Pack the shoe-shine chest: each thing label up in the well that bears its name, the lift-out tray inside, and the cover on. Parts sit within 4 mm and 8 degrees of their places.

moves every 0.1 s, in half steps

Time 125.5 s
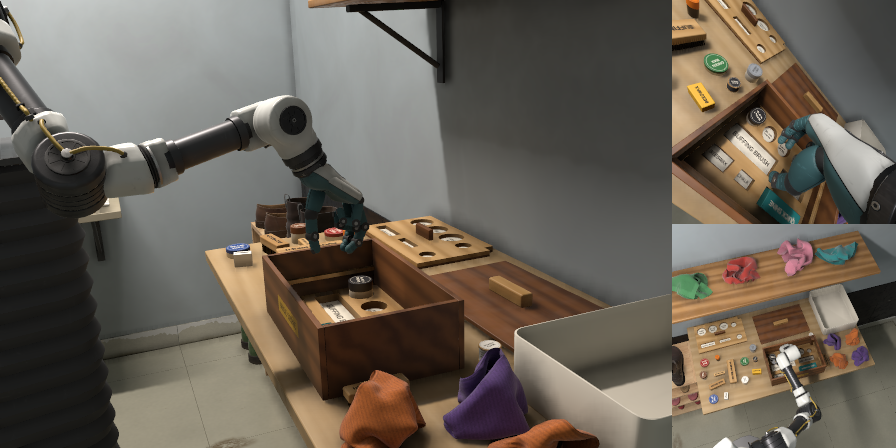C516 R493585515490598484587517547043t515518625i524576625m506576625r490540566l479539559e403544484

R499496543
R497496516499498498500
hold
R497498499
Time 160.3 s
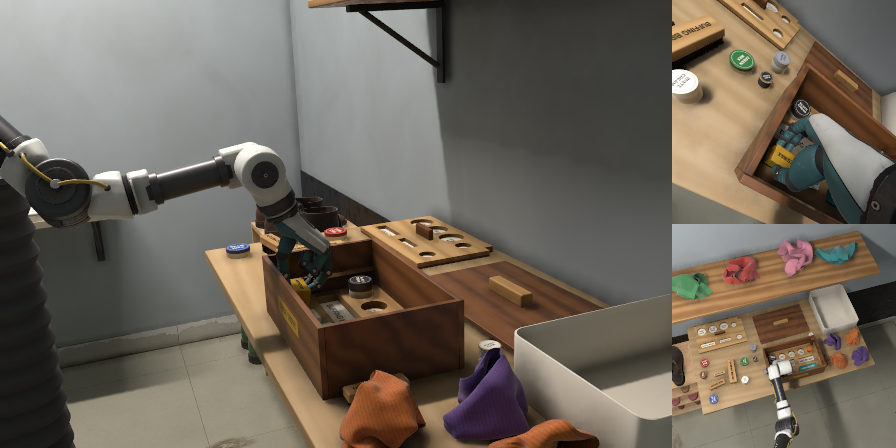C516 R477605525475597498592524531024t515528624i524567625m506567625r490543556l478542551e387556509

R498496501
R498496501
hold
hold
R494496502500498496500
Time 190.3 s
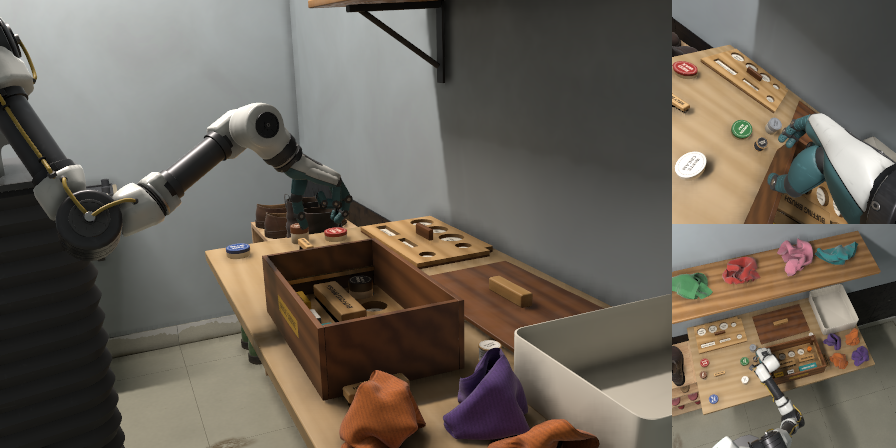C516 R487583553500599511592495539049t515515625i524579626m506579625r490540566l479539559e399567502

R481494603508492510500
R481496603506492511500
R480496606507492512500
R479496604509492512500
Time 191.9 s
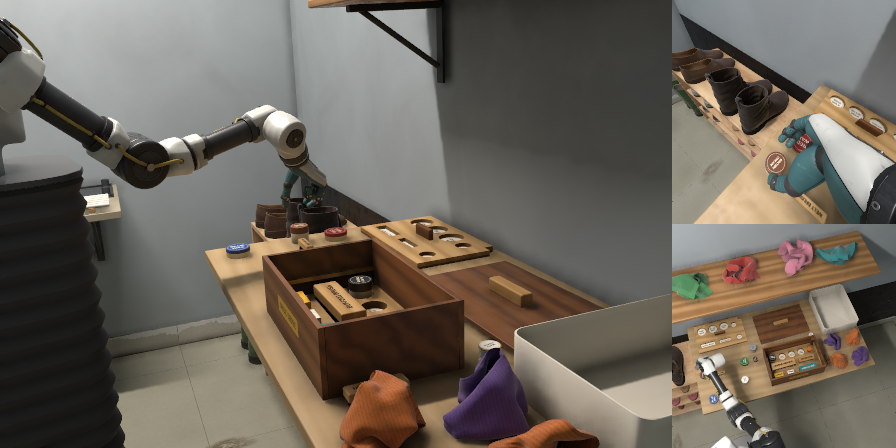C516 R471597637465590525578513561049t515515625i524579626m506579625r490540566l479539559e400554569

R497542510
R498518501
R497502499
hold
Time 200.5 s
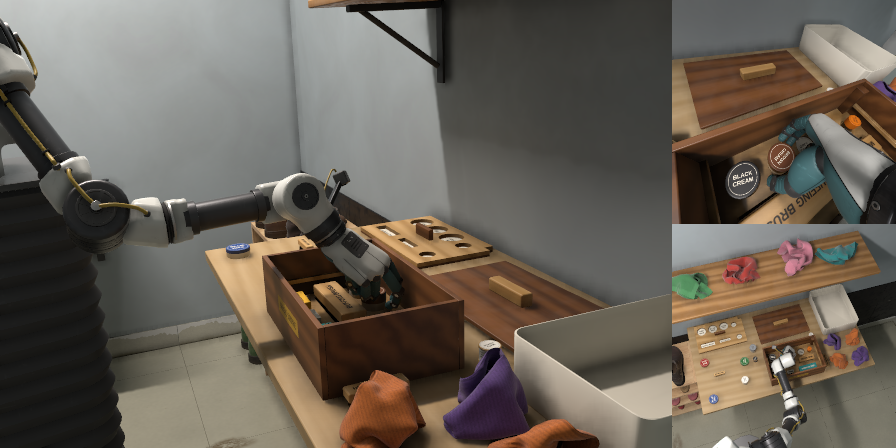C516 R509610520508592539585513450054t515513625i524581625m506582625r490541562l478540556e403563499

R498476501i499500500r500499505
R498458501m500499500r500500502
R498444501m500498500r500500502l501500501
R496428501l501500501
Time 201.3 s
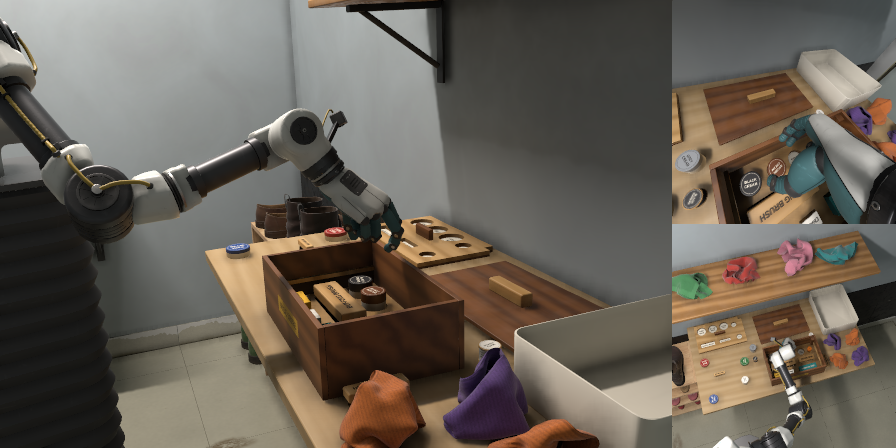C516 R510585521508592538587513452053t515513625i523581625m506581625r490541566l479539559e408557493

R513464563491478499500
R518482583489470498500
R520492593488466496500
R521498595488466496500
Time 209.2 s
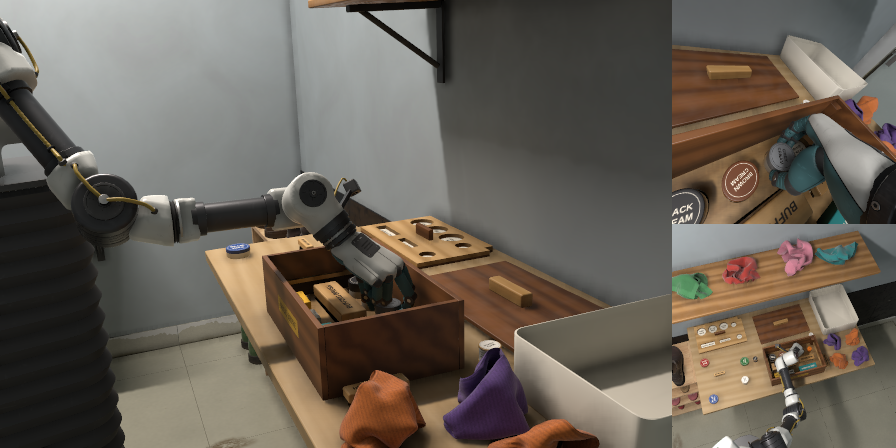C516 R515610505512598518584500446037t515520624i524572626m507572625r490543556l478541551e407561500

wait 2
R496496501t501511498i499494499m499495499
Rt500504500i500498500m500498500
Rt500499500i500501500m500501500
Rt500497500i500503500m501503500
Rt500495500i500505500m500505500
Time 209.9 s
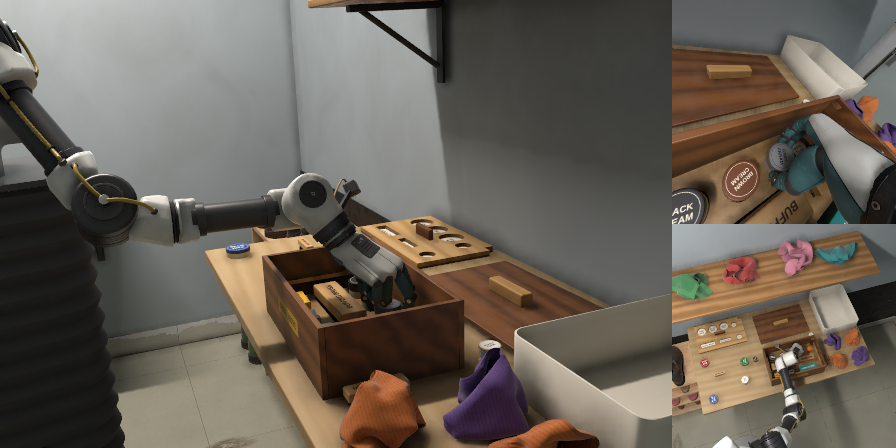C516 R514610505512598518584500446041t515518624i524574626m507574625r490543556l478541551e407561500

Rt500494500i500507500m500507500r500500503l501499504
Rt500497500i500505500m500504500r500499504l500499503
Rm500502500r500498507l501498506
R498494501r500499504l500499503
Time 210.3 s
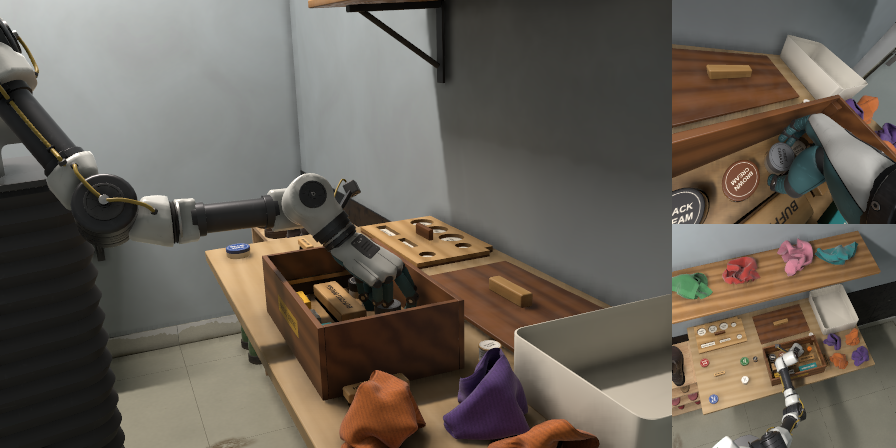C516 R514610505512598518584500446051t515514624i524580626m507580625r490541560l478540554e407561500

R498482501r500501504l500500503
R498468501r500500502l500500502
R496454501r500500502
R496442501
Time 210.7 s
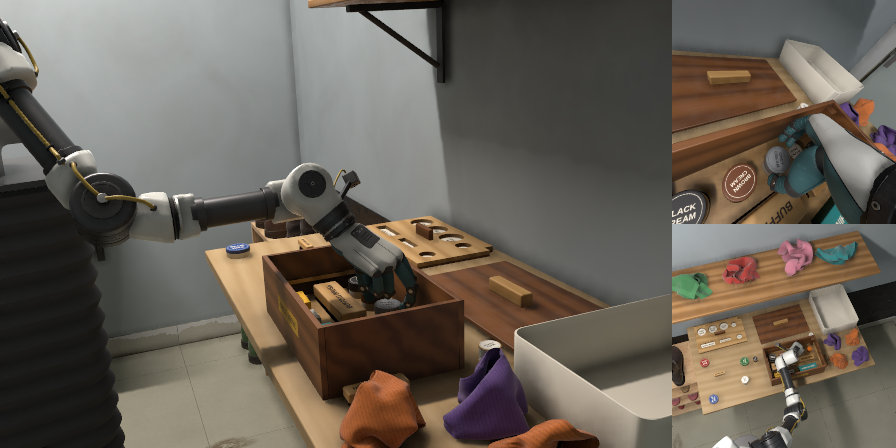C516 R514605505512598518584500446051t515514624i524580626m507580625r490541564l478539558e407560498

R496424501r500499501l501500501
R492412507500496500500r500499501l501500501
R484410521500486500500
R477418534500476500500r500500501
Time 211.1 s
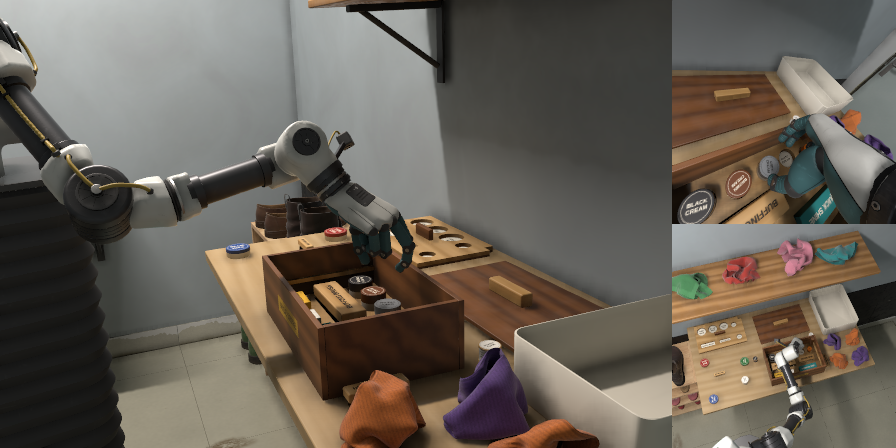C516 R513587507512598518587499450051t515514624i524580626m507580625r490540565l479539559e408556492

R469436544501470502500
R466458547501466502500
R465474549500464500500
R466484551500464500500
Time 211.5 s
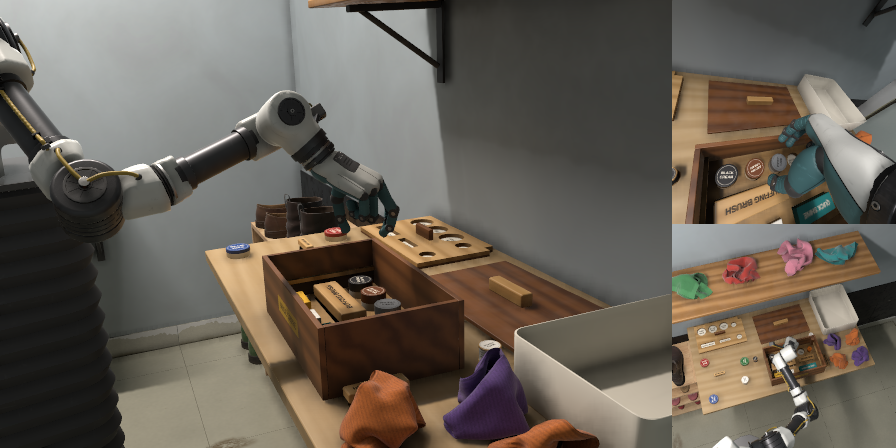C516 R506578516507598520596499472051t515514624i524580626m507580625r490540566l479539559e406554485

R464490552501464502500
R466494551501464502500
R466496551500464500500
R464498552500464500500
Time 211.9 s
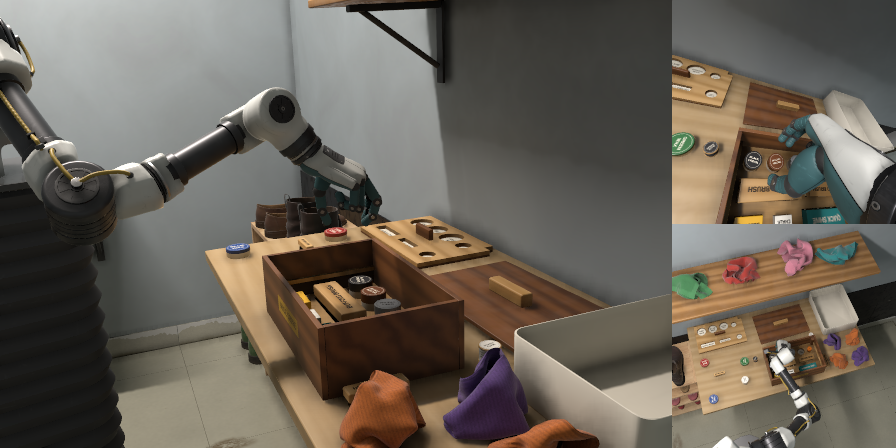C516 R500577526501598521600500496051t515514624i524580626m507580625r490540566l479539559e404554483

R464496552500464500500
R466496551500464500500
R466498551501464502500
R465498554501464502500
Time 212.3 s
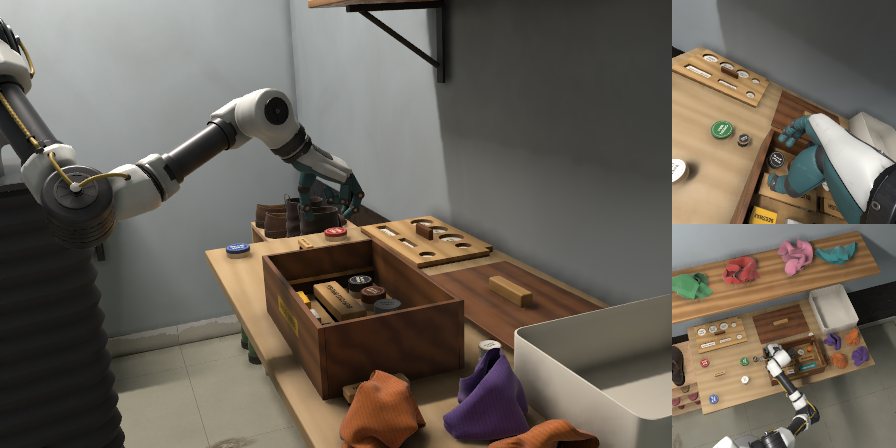C516 R491577539495598520596500527051t515514624i524580626m507580625r490540566l479539559e403556485

R466496551500466500500
R466496551502466499500
R466500551502464499500
R466504551500464500500
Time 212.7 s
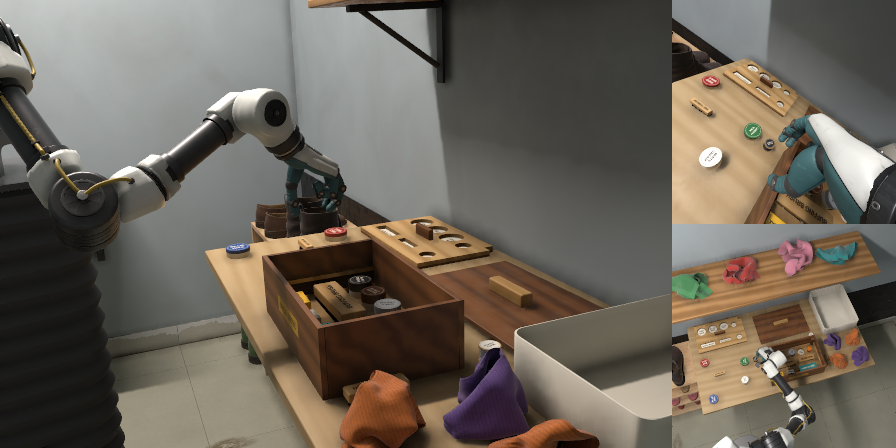C516 R483577550490598518586500551051t515514624i524580626m507580625r490540566l479539559e403559490

R464506552500466500500
R464508552500466500500
R464516552501464502500
R466522551500464500500
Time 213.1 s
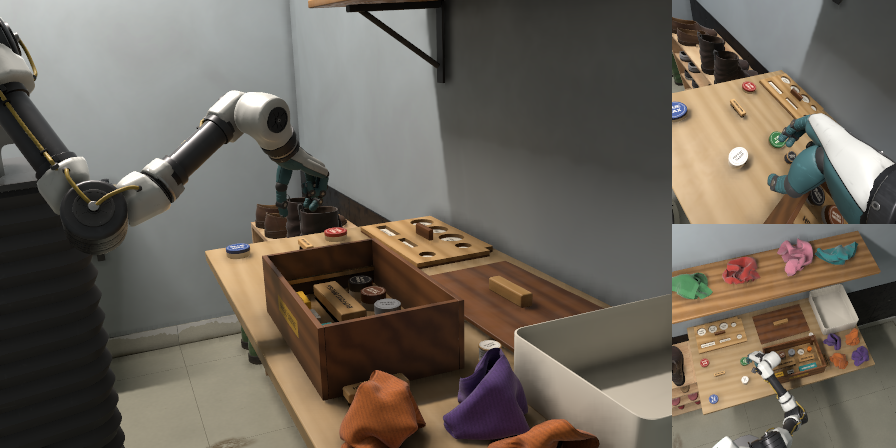C516 R476580561485598514569500572051t515514624i524580626m507580625r490540566l479539559e403564500

R466534551500464500500
R466546551500466500500
R469562544498472501500
R476574533500478500500
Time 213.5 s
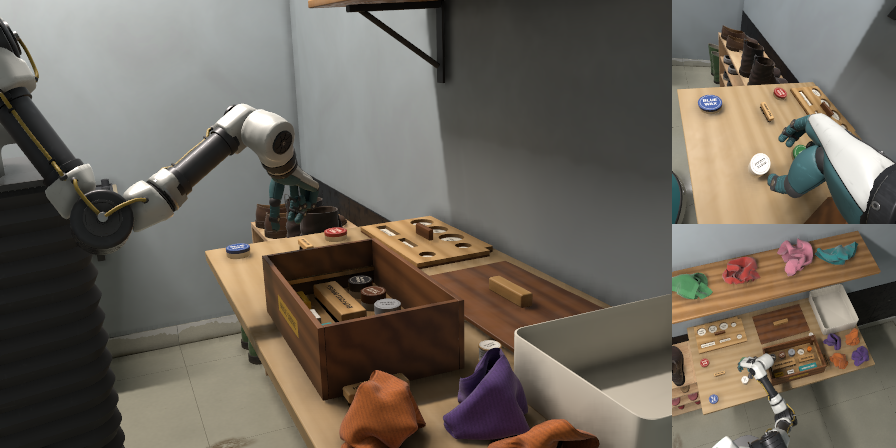C516 R470589570482598511551500586051t515514624i524580626m507580625r490540566l479539559e399569512

R485568518500486500500
R492554507
R497530503
hold
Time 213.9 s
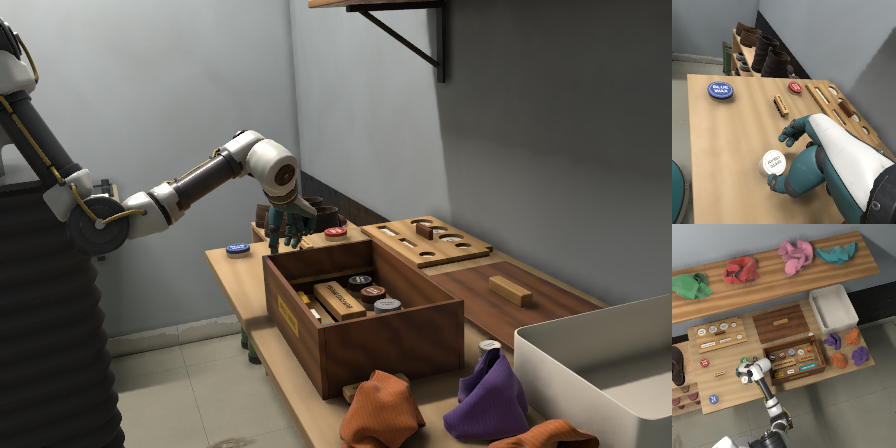C516 R467603574481598509543500590051t515514624i524580626m507580625r490540566l479539559e396572516

R498496501
hold
Rt500497500i500502500m500503500
R497502499
R496508500t500498500
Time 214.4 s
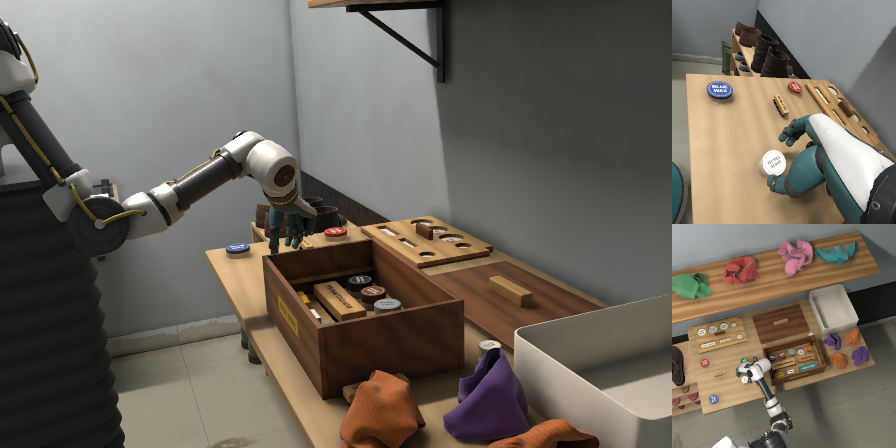C516 R467604574481598509544500590055t515512624i524581626m507582625r490540566l479539559e396572516

R496510500500498500500
R496510501
R498510501
R498512501
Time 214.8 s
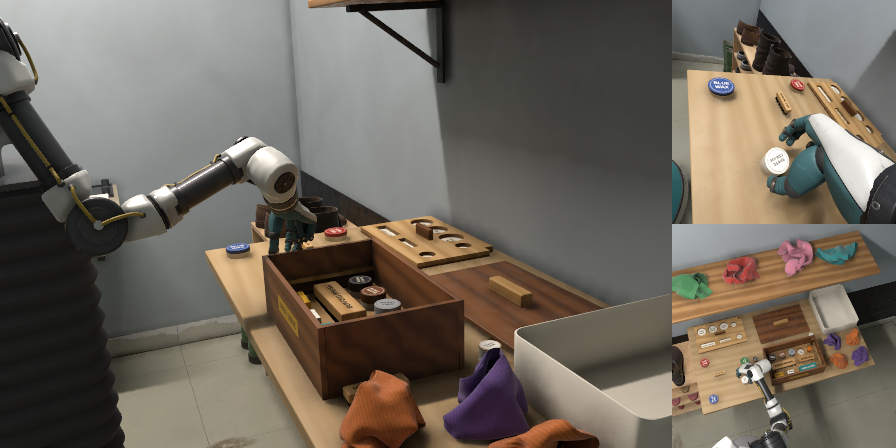C516 R467607573481598509543500590056t515511624i524582626m507582625r490540566l479539559e395572516

R498514501
R496514501
R496516501
R498514501
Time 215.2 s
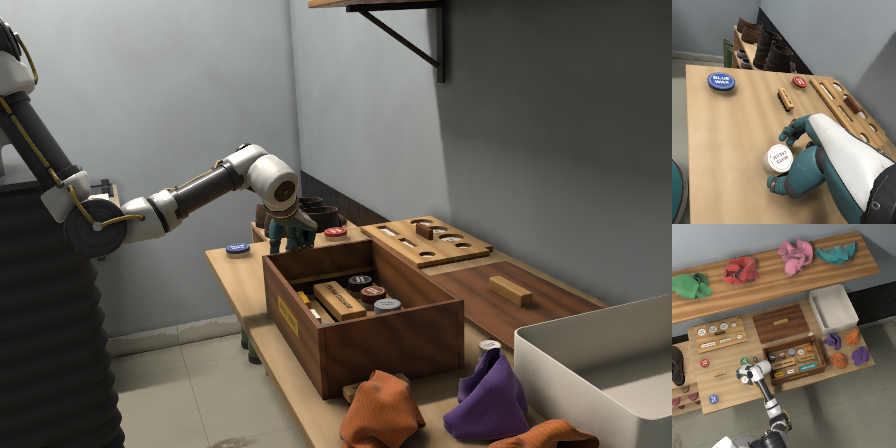C516 R467611573481598509543500590056t515511624i524582626m507582625r490540566l479539559e394573517

R498508501
hold
hold
hold
Rt500512500i500488500m500488500
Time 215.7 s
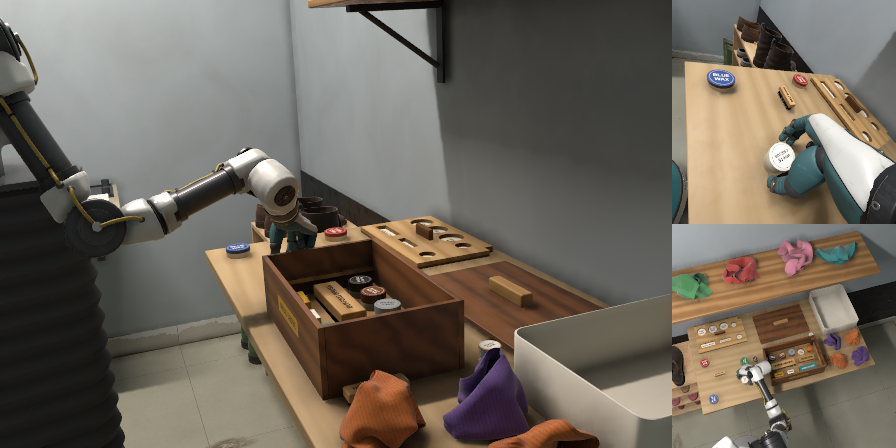C516 R467612573481598509543500590056t515511624i524582626m507582625r490540566l479539559e394573517

hold
Rt500512500i500488500m500488500
Rt500499500i500498500m500499500
Rt501505499i499496499m499498499r500500499
Rt501512497i499494498m499496498r500500497l500500498
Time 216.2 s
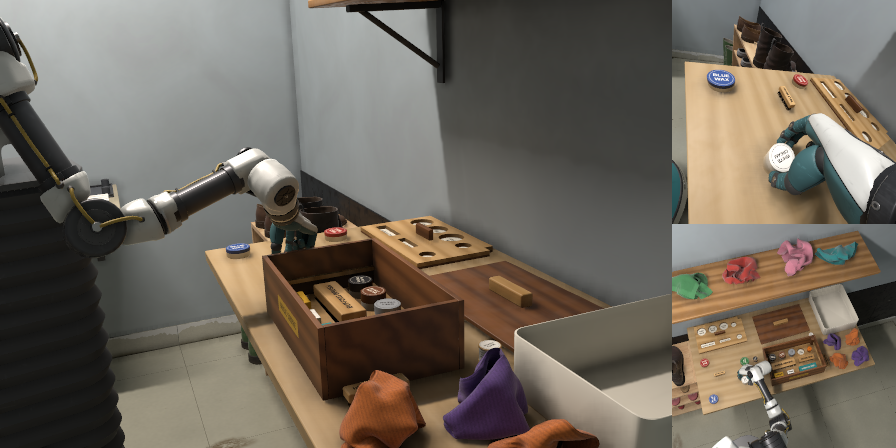C516 R467612573481598509543500590040t515518625i524572626m507573626r490540566l479539559e394573517

Rt501516497i499493498m500494498
Rr500500497l501500497
R498488501t501515497i499491498m500493498r500500497
R498470501l501501498
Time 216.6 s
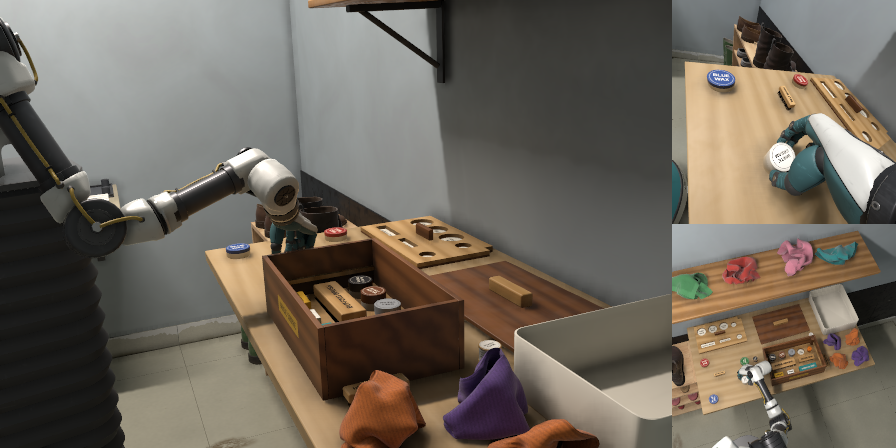C516 R467612573481598509543500590037t515520624i524572625m506572625r490540562l479539556e394573517

R499450498500502500500r500500497l500500498
R502432493500504500500
R505418485500508500500r500501497l500500498
R512406476500514500500
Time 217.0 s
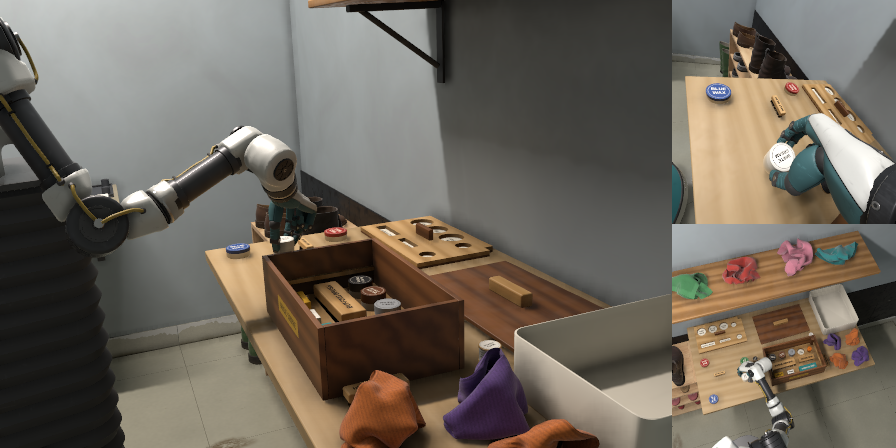C516 R467600572482598509545500589037t515520624i524571625m506572625r490540560l479540554e397571513

R521406464500522500500r500501497l500501498
R529414451500528500500
R534430442500534500500
R536448437501536502500r500501499l500501499
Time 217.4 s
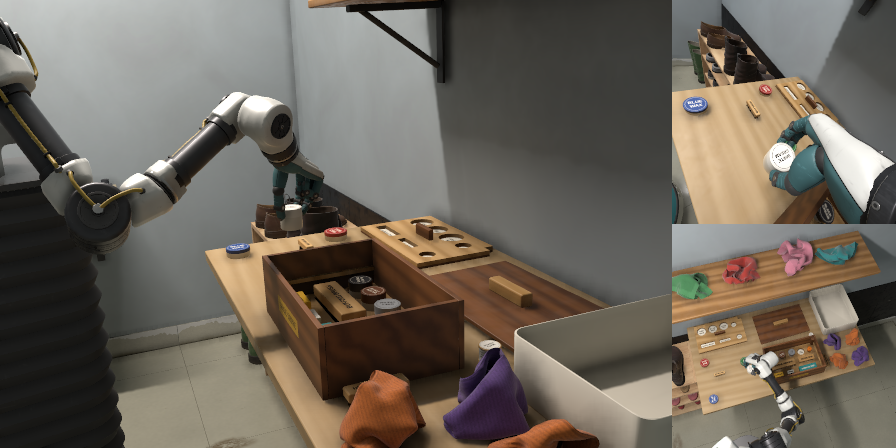C516 R474580561484598513563500577037t515520624i524571625m506572625r490541557l478541552e403564500

R536464437501536502500
R536476437500536500500
R534484438499538498500
R536490437499538498500
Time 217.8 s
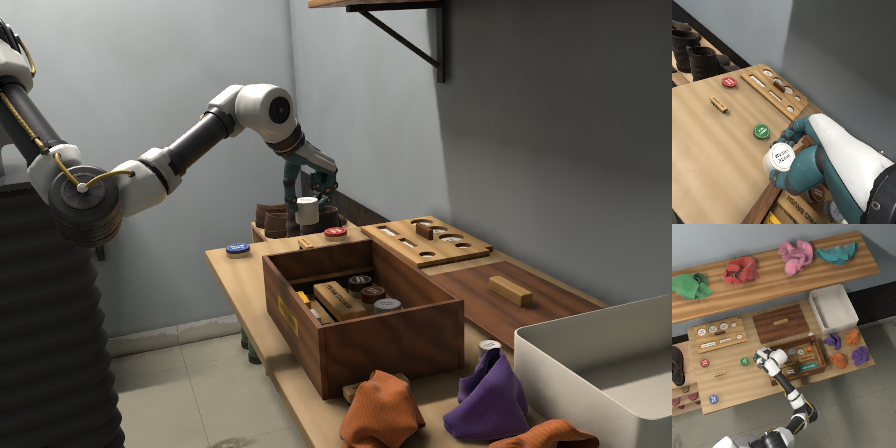C516 R483575547488598517582500557037t515520624i524571625m506572625r490542556l478541551e405555485

R537494439500536500500
R536496437500536500500
R536496437500538500500
R536498437500538500500
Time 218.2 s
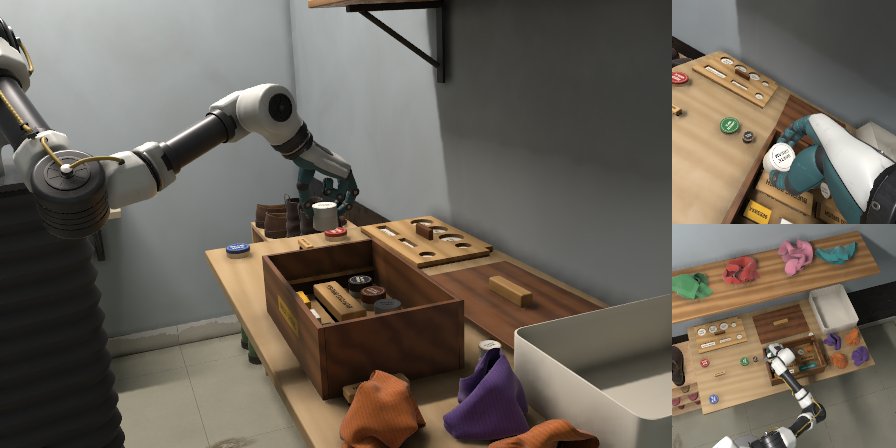C516 R492575534493598520595501532037t515520624i524571625m506572625r490542556l478541551e404548477

R537496439497536499500
R536496437497538499500
R536496437500538500500
R535500440500536500500
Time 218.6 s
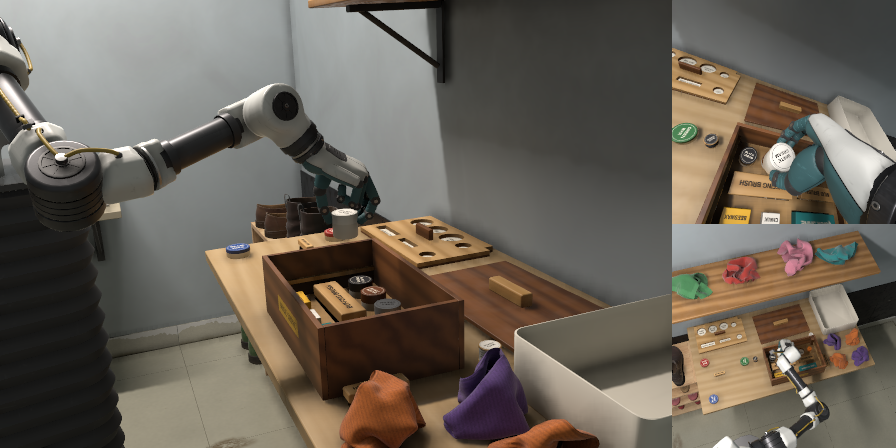C516 R500575520498598521600501504037t515520624i524571625m506572625r490542556l478541551e405545474

R535502440499536498500
R535506440497536499500
R535512440498538501500
R537522439500538500500
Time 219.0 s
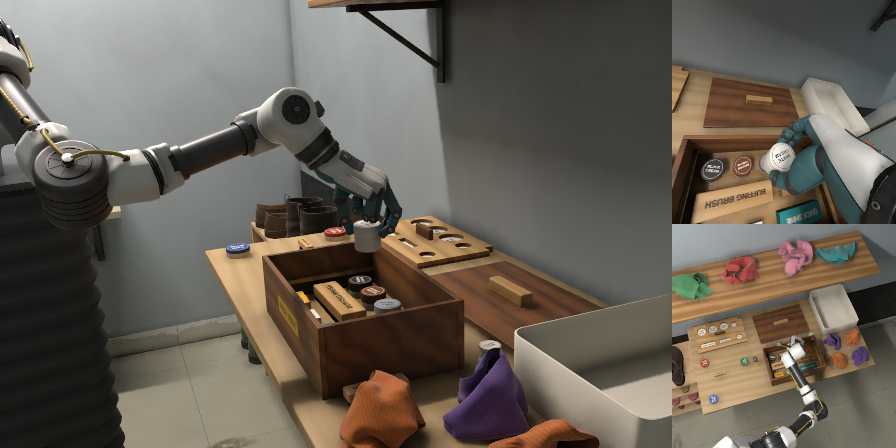C516 R509577506504598521597501476037t515520624i524571625m506572625r490542556l478541551e407546477

R535538440500536500500
R534554442499536498500
R530570450497532499500
R521582464498522501500
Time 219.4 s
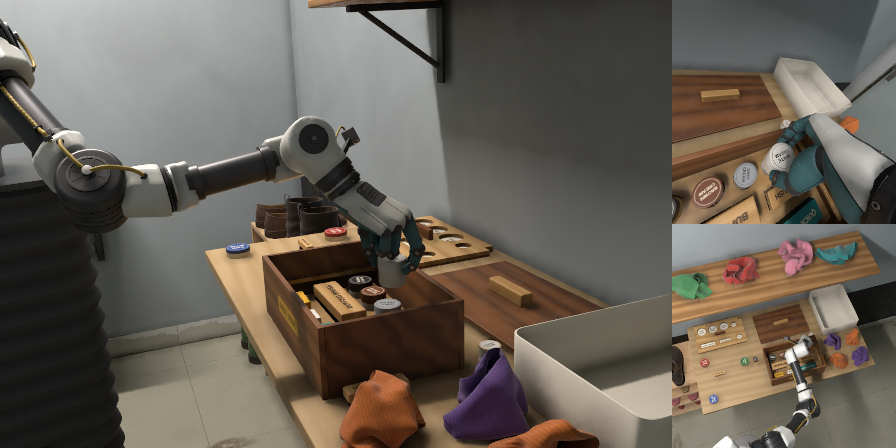C516 R517589493509598519587501452037t515520624i524571625m506572625r490542556l478541551e410551486

R511582479500514500500
R504570492499508498500
R497546499
R496518501
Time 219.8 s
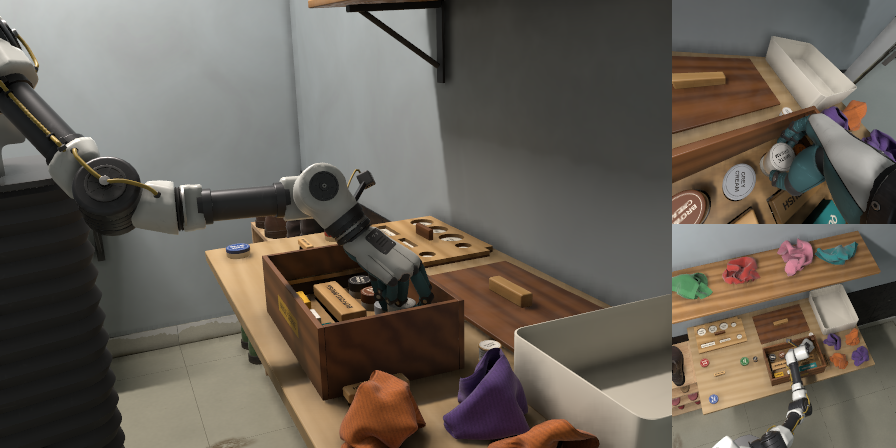C516 R519604490510598519584502445037t515520624i524571625m506572625r490542556l478541551e411554494

hold
hold
R499494503496500501500
R500496504
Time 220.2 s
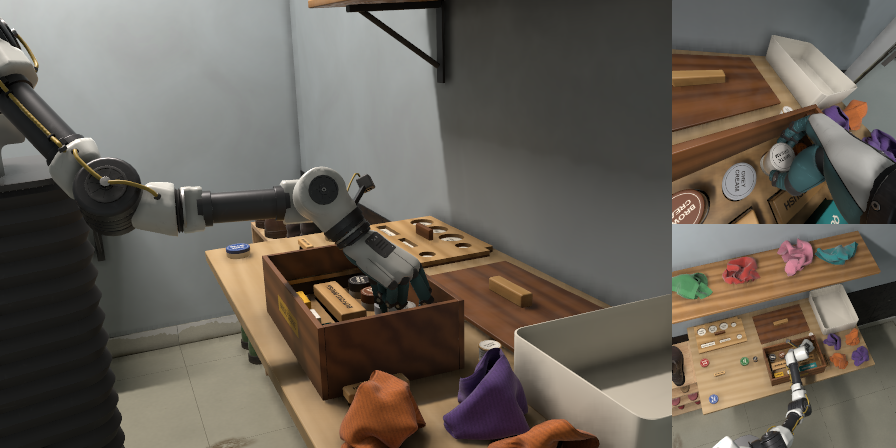C516 R519605490510598517584501445037t515520624i524571625m506572625r490542556l478541551e412555495

R500500504498500501500
R496502501t500515497r500501499
R496506501
R498508501
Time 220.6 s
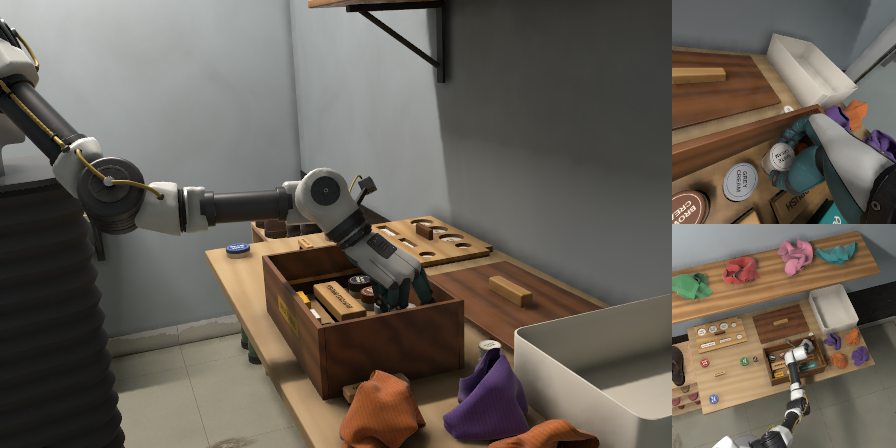C516 R519607490510598516584501445037t514520624i524571625m506572625r490543556l478541551e412555496

R498508501
R496508501
R496508501
R498504501
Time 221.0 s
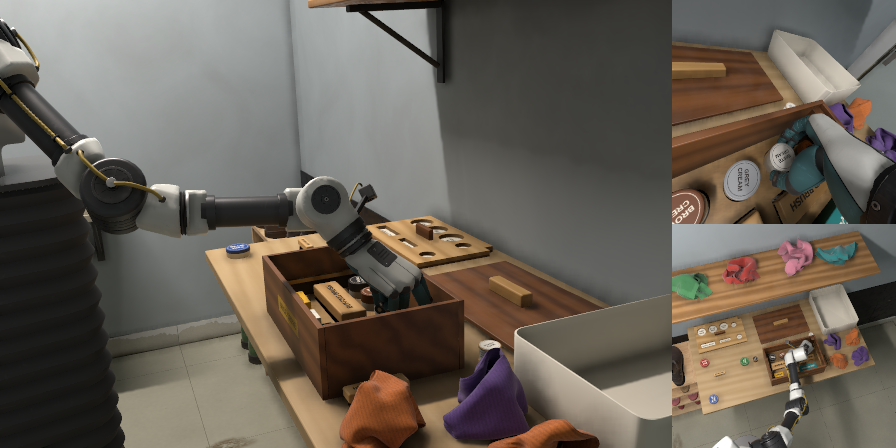C516 R519610490510598516584501445037t514520624i524571625m506572625r490543556l478541551e412555498

hold
hold
R496496501
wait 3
Rt501508499i499496499m500496499
Rt499500500i500499500m500499500
Rt500498500i500502500m500502500
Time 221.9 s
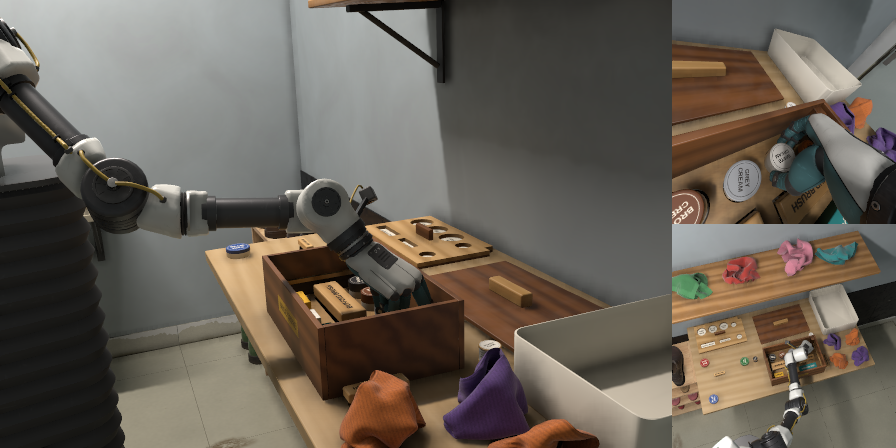C516 R520610490510598516584501445038t514519624i524572625m506572625r490543556l478541551e413555498

Rt500496500i500504500m500505500
Rt501495500i500508500m500507500r500499502l500500501
Rr500497503l500499504
Rt501498500i500504500r500498506l500499503
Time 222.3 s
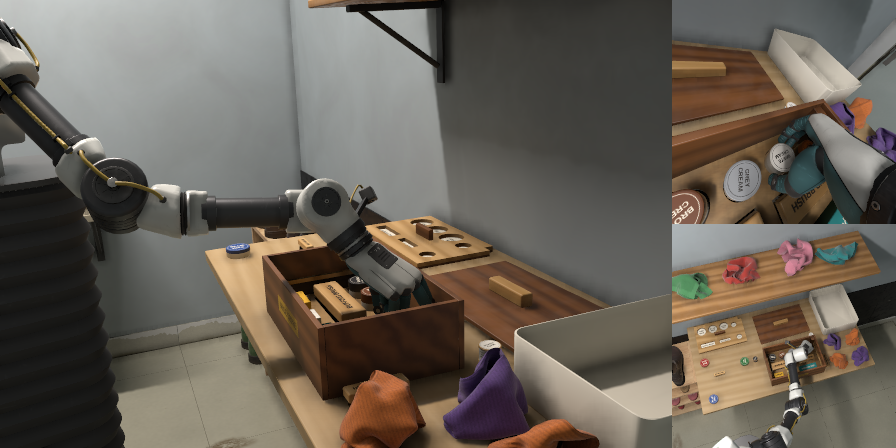C516 R520610490510598516584501445048t514515624i524577625m506578625r490542557l478541552e413555498

Rr500499504l501498505
R496490500r500500503l501500503
R496476500r500500502l500500503
R496462501r500500502l500500502
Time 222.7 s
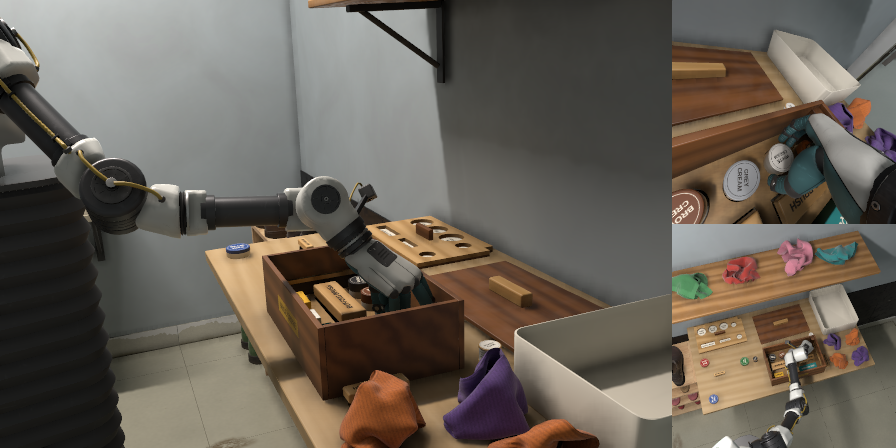C516 R519609490510598516584501445051t515513624i524580625m506580625r490540562l478540557e412555497

R499450503r500500502
R498438501r500500502
R496424501r500500502l501500501
R496420501r500500502
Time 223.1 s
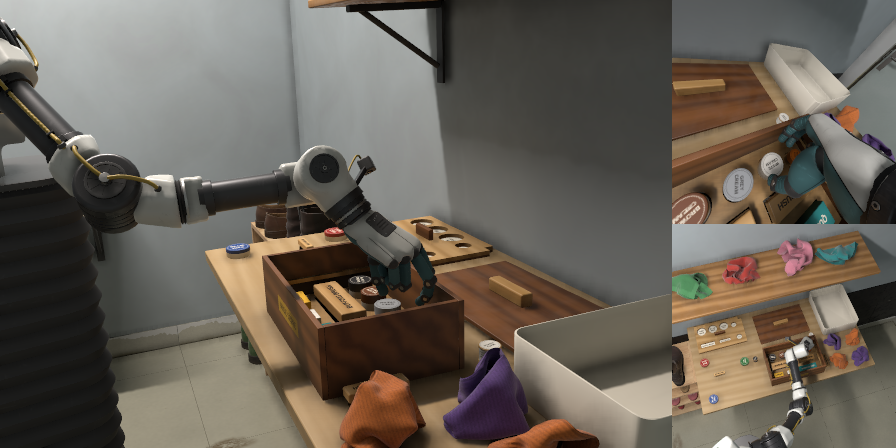C516 R519596490510598516584501445052t515513624i524580625m506580625r490540564l478540559e412553492

R496424501
R498442501l500499501
R498470501
hold
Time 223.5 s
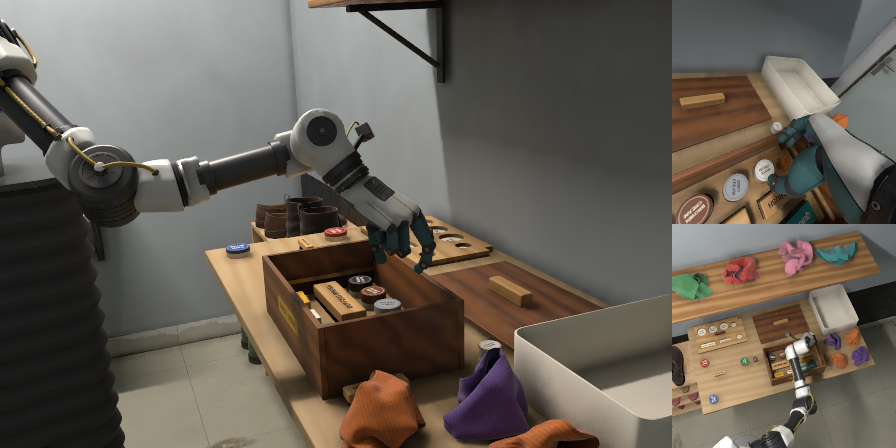C516 R519584490510598516584501445052t515513624i524580625m506580625r490540566l479539560e413549488

hold
hold
Rt500498501i499504501m500495498
Rt500490501i497512501m499482489
Rt500481500i495519500m499469471
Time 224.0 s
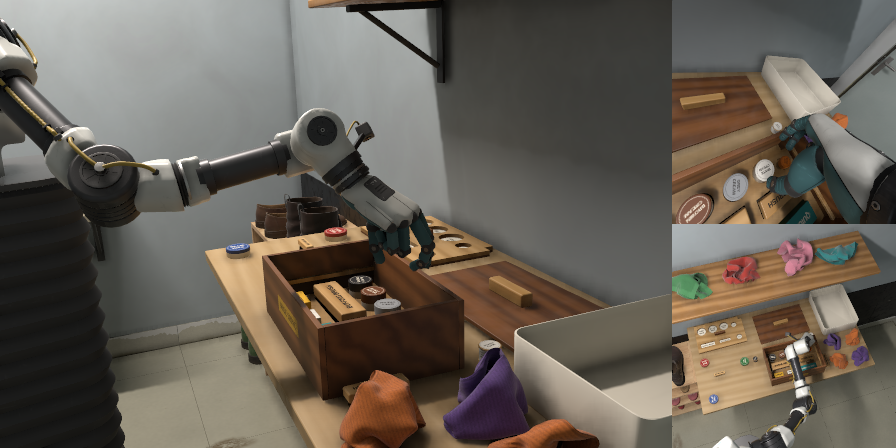C516 R519584490510598516584501445055t515508625i522588627m506568619r490540566l479539560e413549488

Rt500478498i493518498m500470458
Rt500484497i494514497m501484464
Rm501494478
hold
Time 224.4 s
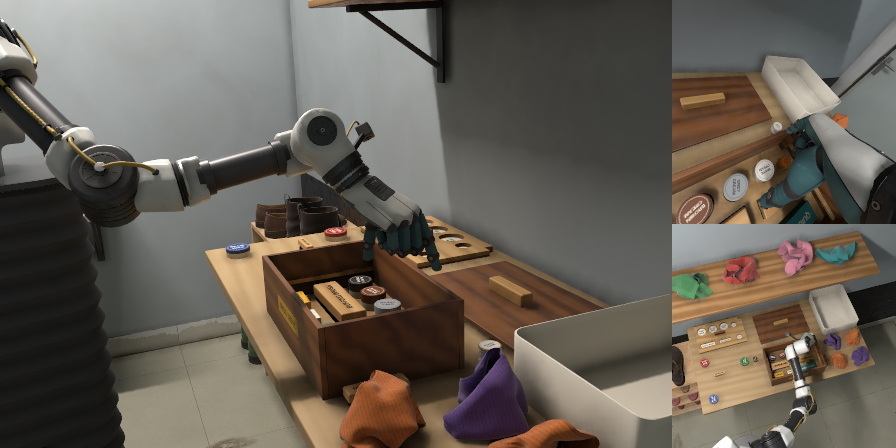C516 R519584490510598516584501445071t515489623i515605624m506544577r490540566l479539560e413549488

Rm500499496
Rt500499500
hold
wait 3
B503499505
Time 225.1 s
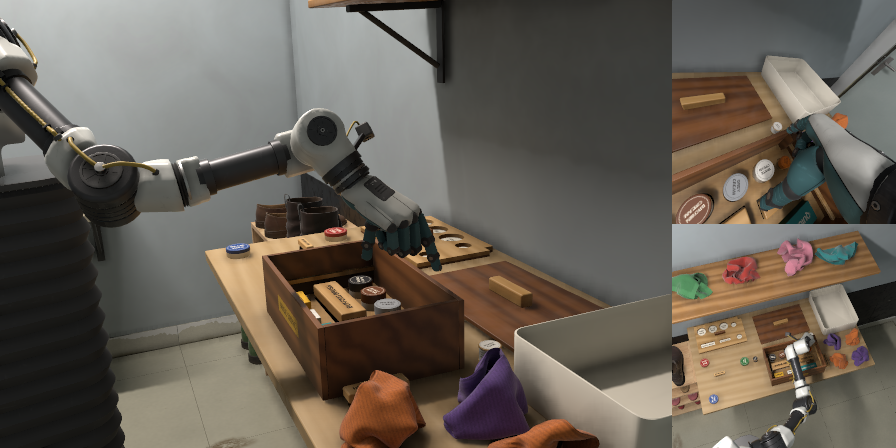C516 R519584490510598516584501446072t515487623i515605624m506543574r490540566l479539560e413549488

B510496517
B519492532
R506502504498500501500 B528489547
B534487558
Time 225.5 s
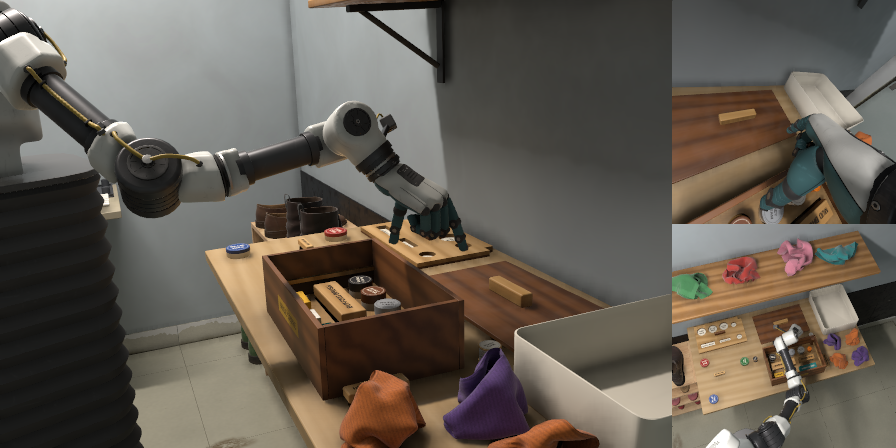C516 R536584513508598517589500455072t515487623i515605624m506543574r490540566l479539560e427549498

B539485566
B541484569
B540485567
B536487561
